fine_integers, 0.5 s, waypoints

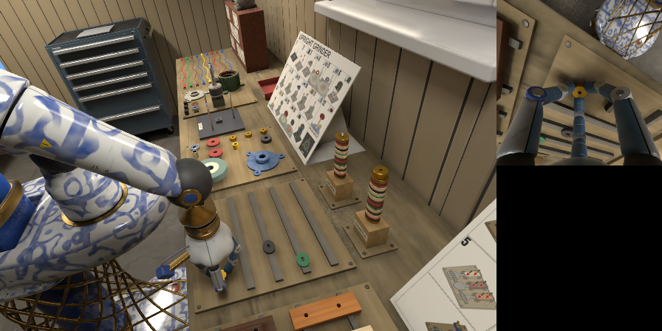R 333 -250 8, 0 1 -100, 0 100 1, 19, tips 0 -17 146, 15 9 146, -16 9 146. Base. Camera 393 -598 532, 8 79 -61, 97 -21 -14
33255,-24958,808,59,-31372,-133,1879,0,-1664,14598,1522,900,14564,-1556,877,14564,0,0,0

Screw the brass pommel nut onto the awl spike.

33257,-24965,1691,333,-31370,-131,397,0,-665,14198,337,202,13976,-351,189,13967,42,22,3
